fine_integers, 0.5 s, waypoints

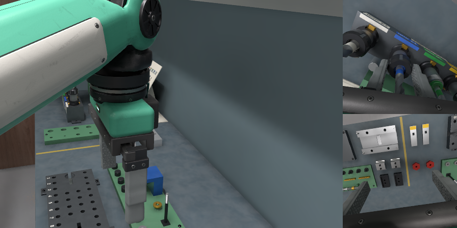R 461 -424 334, 0 0 -100, 0 100 0, 110. L 537 668 146, 0 0 -100, -32 95 0, 42. Base. Camera 371 -747 568, 41 83 -38, 91 -42 6
46066,-42392,33389,7,31380,-12,11000,53722,66828,14583,5043,-30993,-1,4248,0,0,0

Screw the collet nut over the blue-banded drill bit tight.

46074,-42370,33400,8,31384,-13,11000,53738,66898,14549,16620,-26670,104,5329,-3,4,3
